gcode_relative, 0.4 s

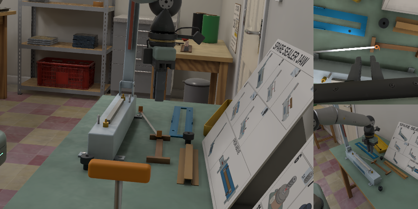R 556 63 106, 0 0 -100, 26 -97 0, 18. Base. Camera 624 -1092 360, -6 97 -23, 99 8 7

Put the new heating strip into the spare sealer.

G91 G1 X4.2 Y-14.6 Z-20.9
